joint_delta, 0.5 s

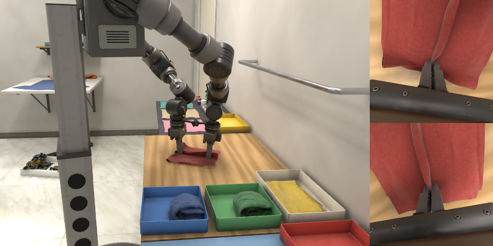R joints 61 -5 -121 55 -50 -5 11, 445 -23 15, -6 5 -100, 59 81 0, 4. L joints 44 12 -99 86 -59 -45 117, 338 62 15, 7 -5 -100, -58 -81 0, 3. Torso joints 941. Base. Camera -106 -1198 537, 33 90 -28, 94 -34 1

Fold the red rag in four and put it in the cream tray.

R506507512520486488526499 L508504499518486502494497 B500500500
